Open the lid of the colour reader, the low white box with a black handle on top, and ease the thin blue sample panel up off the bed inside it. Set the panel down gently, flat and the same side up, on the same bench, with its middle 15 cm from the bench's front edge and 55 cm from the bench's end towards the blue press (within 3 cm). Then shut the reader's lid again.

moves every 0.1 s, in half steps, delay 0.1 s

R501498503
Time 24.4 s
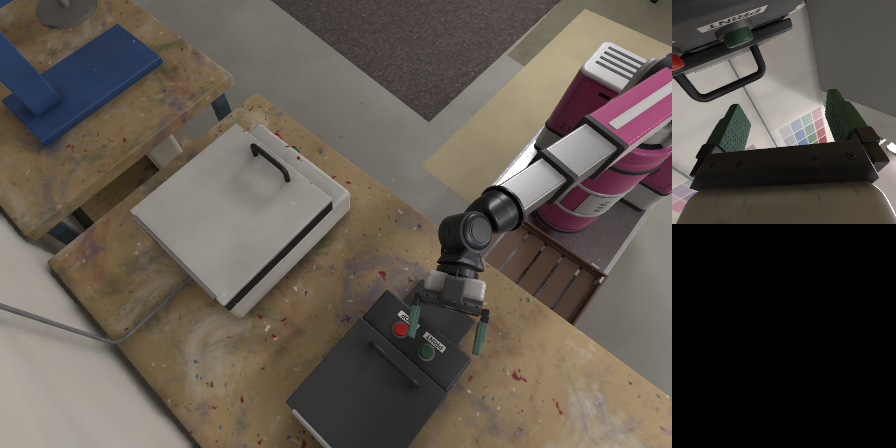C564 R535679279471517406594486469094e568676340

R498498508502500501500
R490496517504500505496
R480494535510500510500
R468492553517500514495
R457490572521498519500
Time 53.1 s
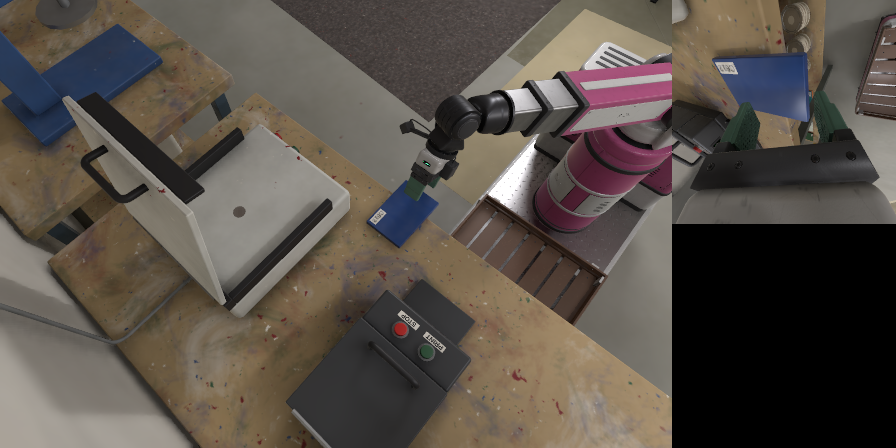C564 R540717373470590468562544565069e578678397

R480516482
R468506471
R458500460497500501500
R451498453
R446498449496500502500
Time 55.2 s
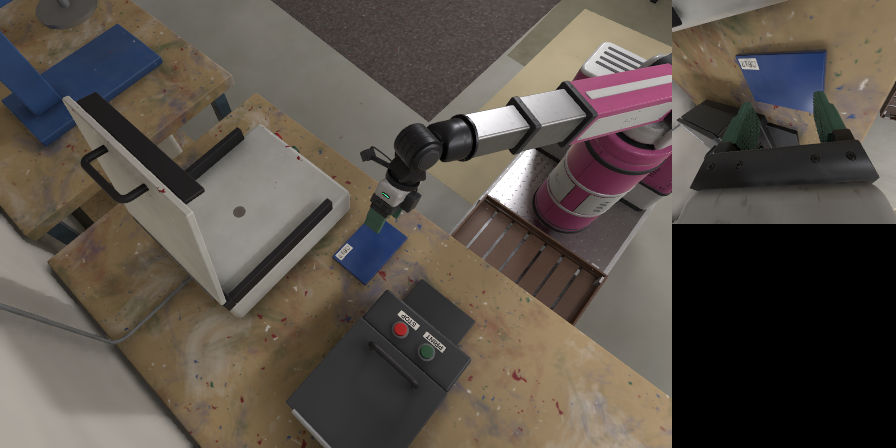C564 R515706351468589467561546565064e553670377

R429414503504502500496
R429414499506500501500
R430416497507500499500
R430412494505502498500
R431412493505502498495
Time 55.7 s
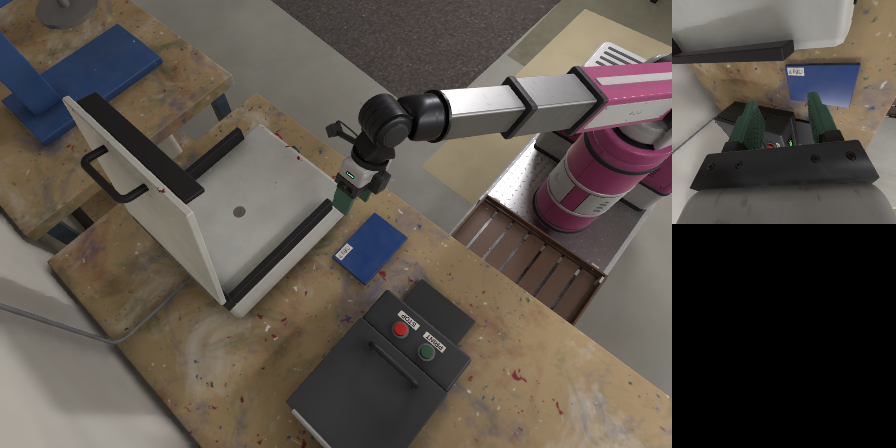C564 R498683350468591472562542566055e535648374

R433410492505502498500
R433412492507502499497
R433410492507502499500
R433412492507500499497
R433412492504500500500
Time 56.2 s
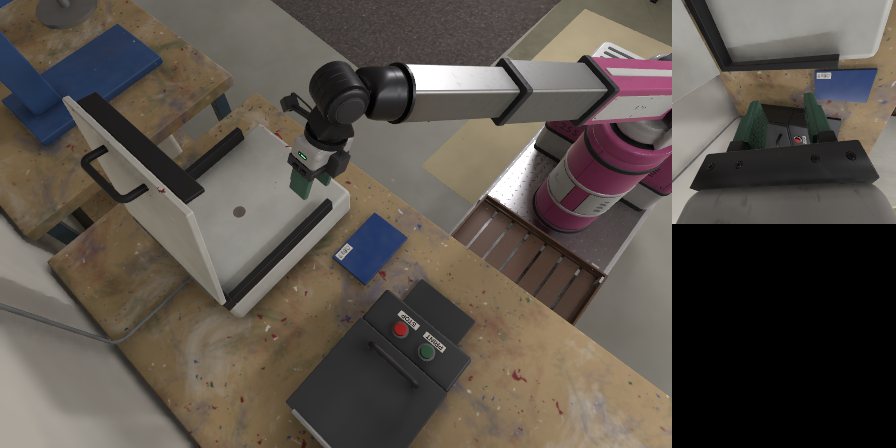C564 R480660347469592478563537568047e516625367

R435410493504502500500
R433410492507502499500
R433410492507502499495
R433410492505502498500
R433412492505502498497
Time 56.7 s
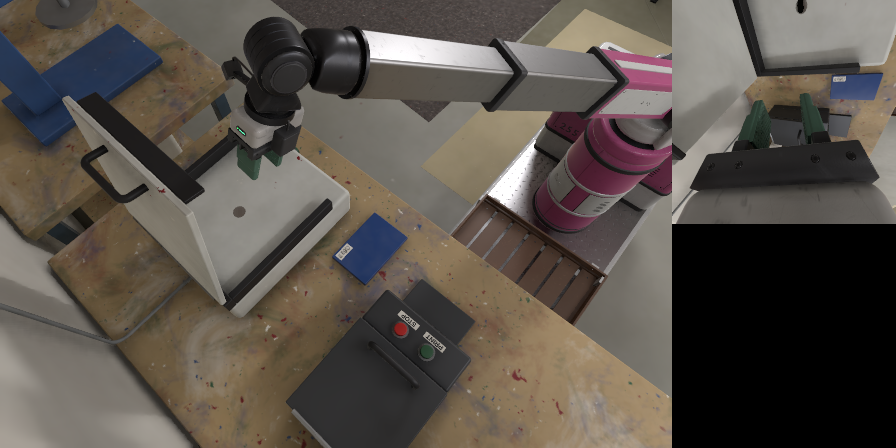C564 R463637344469594484564533569039e498603361

R433412492507500499500
R434414490507500499500
R428426485507502499500
R423442477507502499497
R418464467507502499500
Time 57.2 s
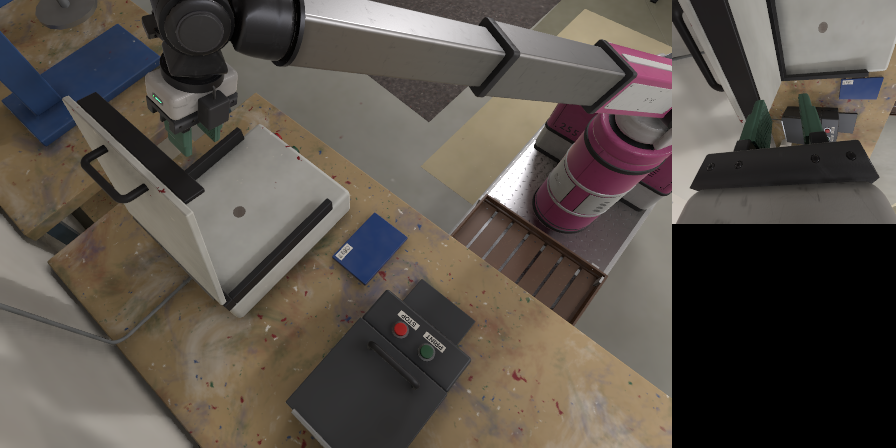C564 R445615340470595490565528570036e480581354

R414482461508502498500
R416498457508502498500
R428502461507502499500
R449502473506502501500
R468500487
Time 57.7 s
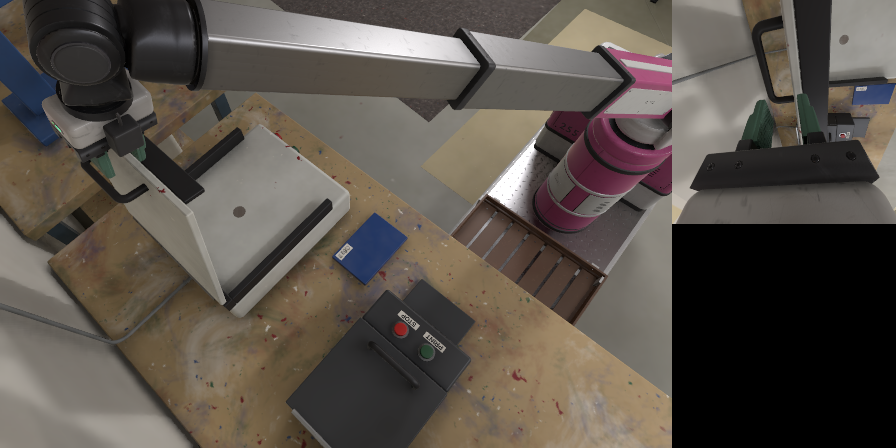C564 R424611328471596498567522571033e458576340

R484500496
hold
hold
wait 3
R502498505
hold
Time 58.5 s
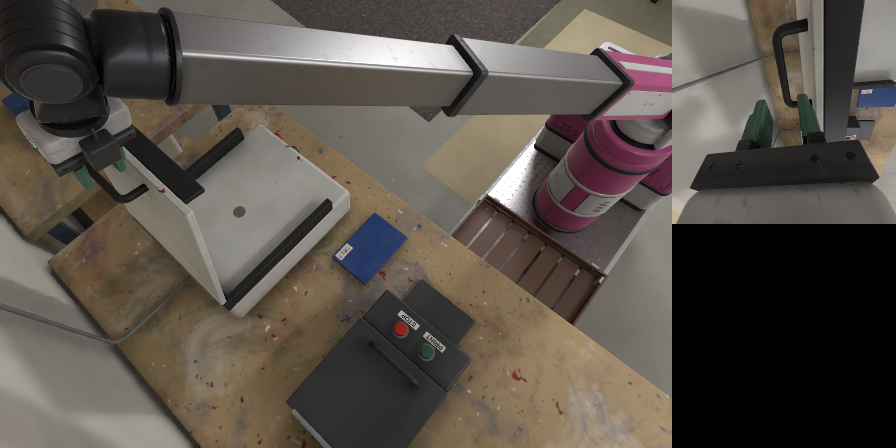C564 R420611326471596499567521571033e454576337

hold
hold
R495510504
R491524504
R486544504
R484554505
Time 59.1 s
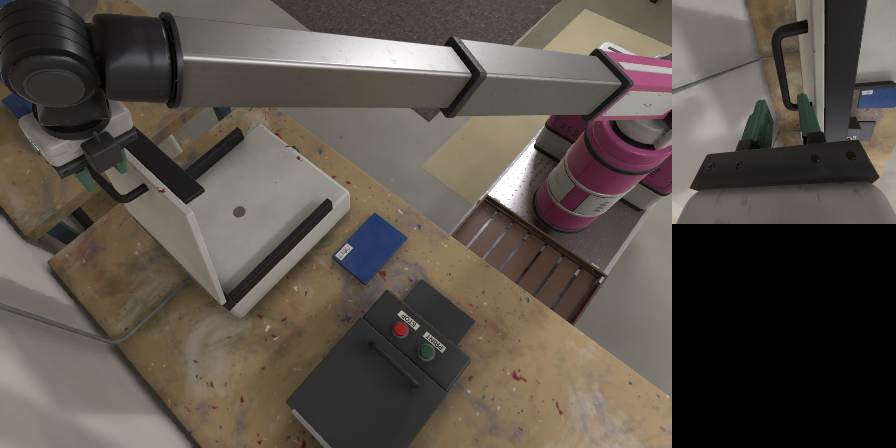C564 R419613326471596499567521571033e454578337

R484552505
R486542504
R491530504
R494518503
R498506503
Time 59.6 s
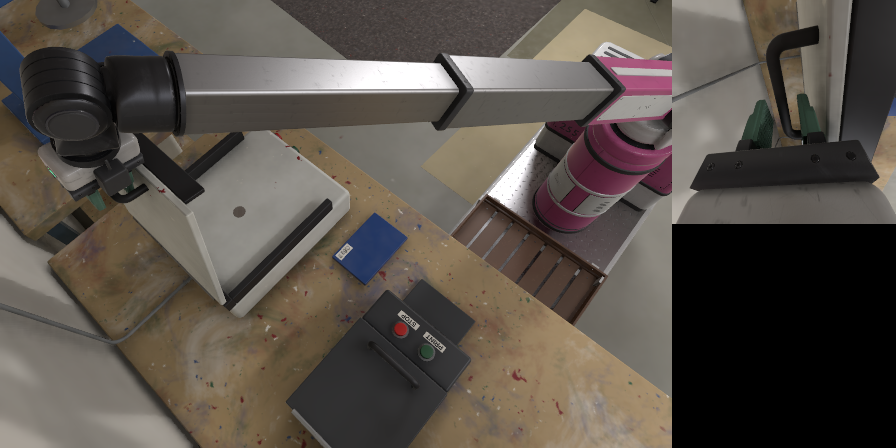C564 R416626326471596499567521571033e450589337

hold
R500498504500500500467
hold
hold
hold
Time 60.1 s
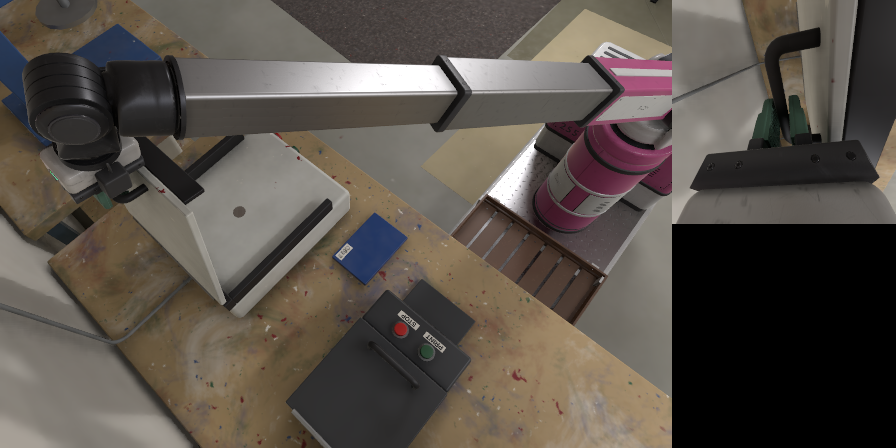C564 R415627326471596500568521571012e450590337

hold
hold
R507498511499496502500
R517500519495496504500
R532504537493496508500
R546508549492496509500
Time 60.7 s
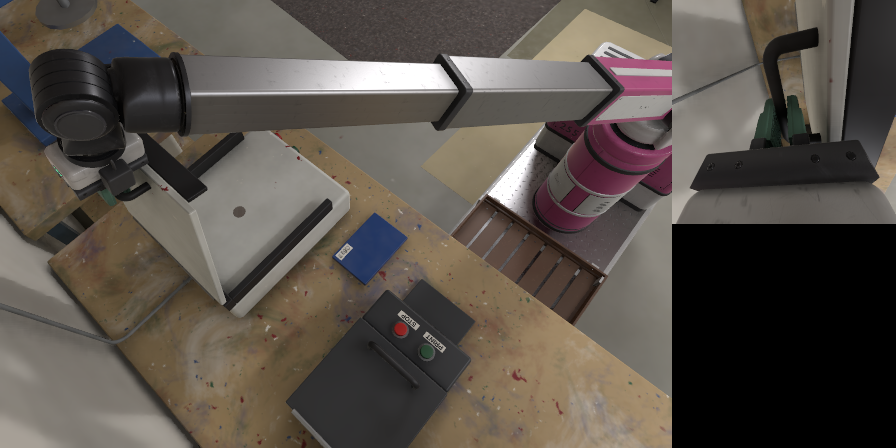C564 R417627328469595498568523570012e452591339

R558516563491498511500
R564524569490498513500
R567534573492498514500
R566540570493498512500
R563548568494498510500
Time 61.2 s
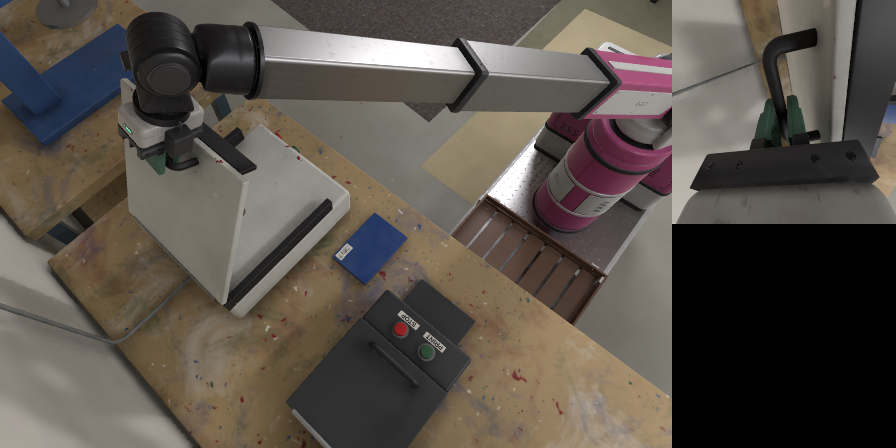C564 R431632343461591487565537566012e471598358

R560554564495496509500
R555560561496498507500
R552564557499498506500
R550572554499498506500
R545576551499498506500
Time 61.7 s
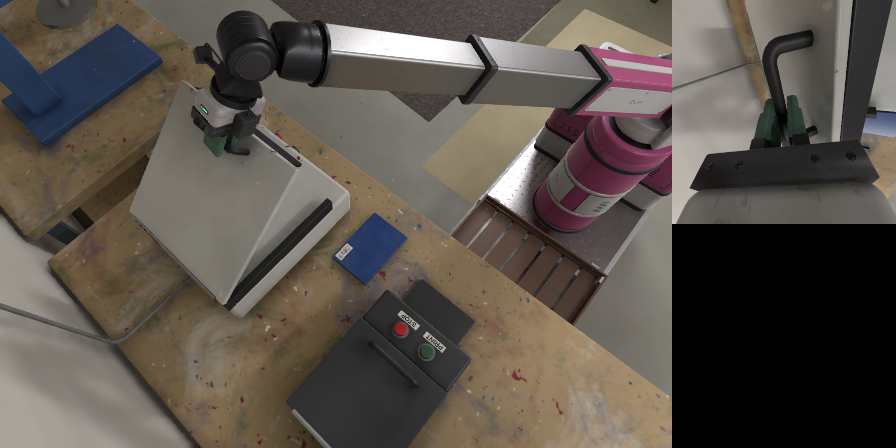C564 R446647359454587481562546563011e490615376

R541582546499498506500
R535584540499498506500
R530586536499498506500
R524584530500498504500
R519574523500498504500
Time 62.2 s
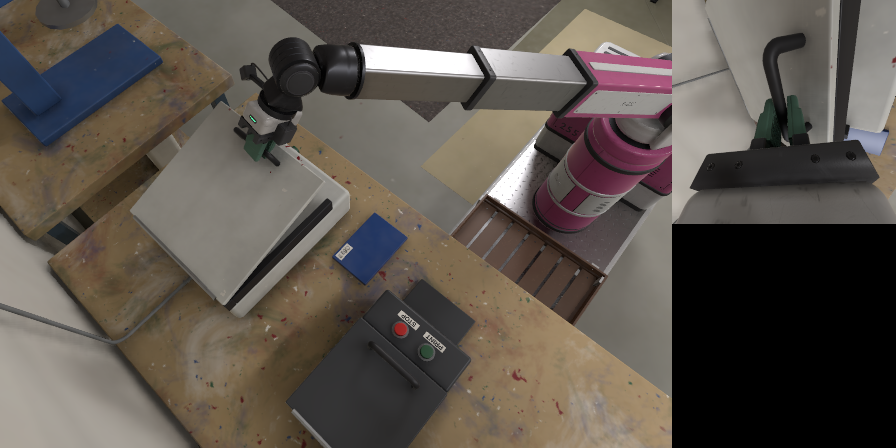C564 R456668369451584477559552561012e503637388

R513560517
R509542512501500503500
R506526510
R503514506
R502504505503500502524
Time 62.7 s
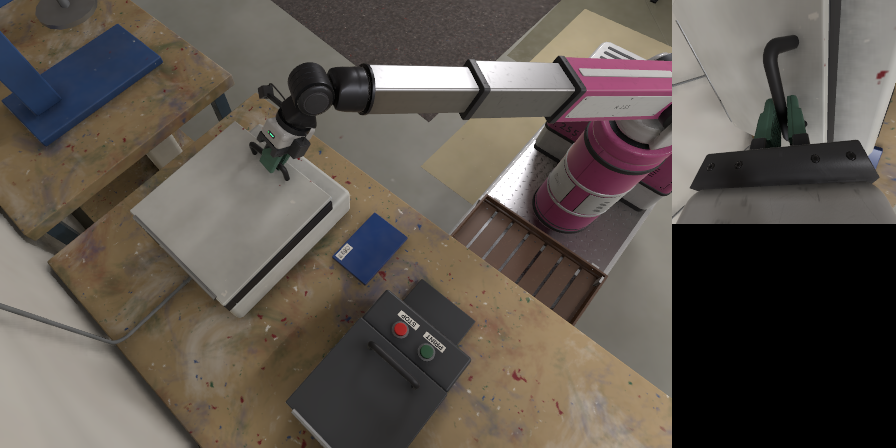C564 R459683372449582475558555560012e507651392

R502498505
hold
R501498503
hold
hold
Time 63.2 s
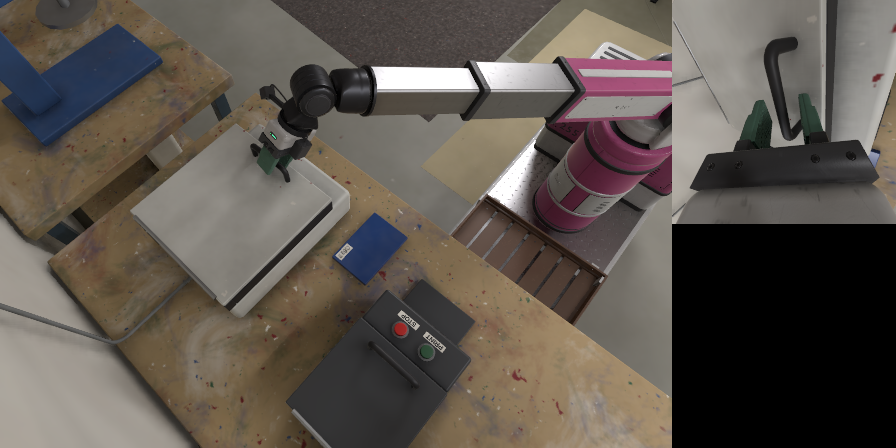C564 R460684373448582476558555561036e508652392

hold
hold
hold
R499498502
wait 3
R508488507498498499503
R516472512498498499522
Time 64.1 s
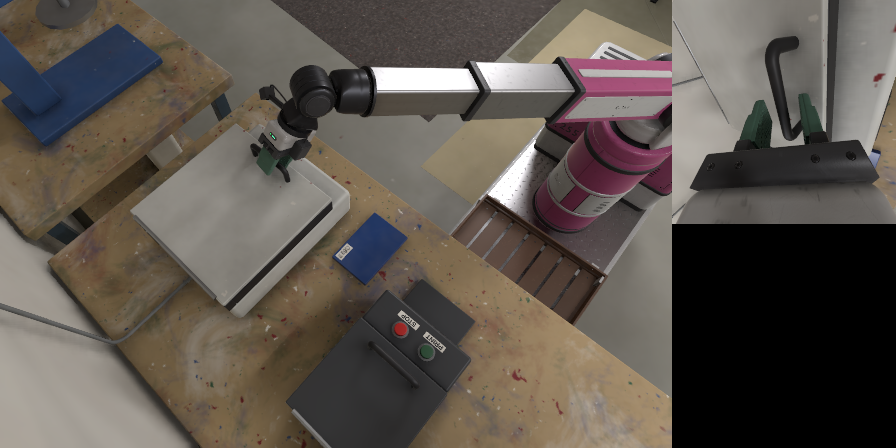C564 R460684373448582476558555561036e508652392

R526446526496496495500
R530428540492492491540
R526418552487488486500
R520422553486486485510
R514438545486488488500
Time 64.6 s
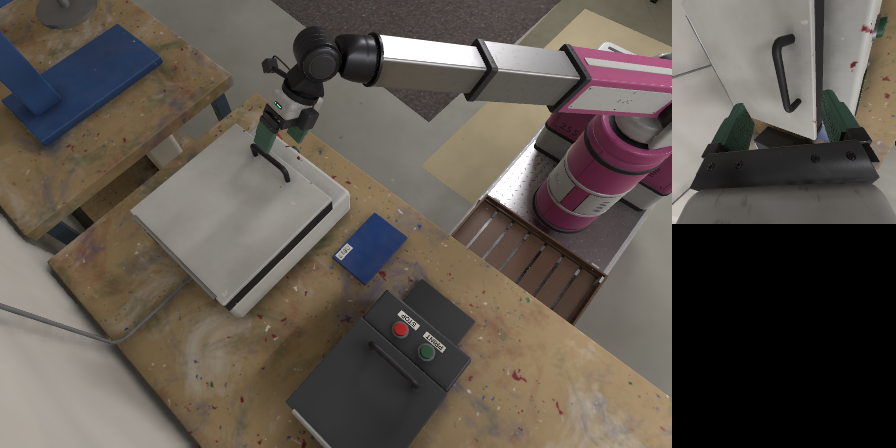C564 R466670380455583469558554561084e510639401

R508460530491492492500
R503480515
hold
hold
hold
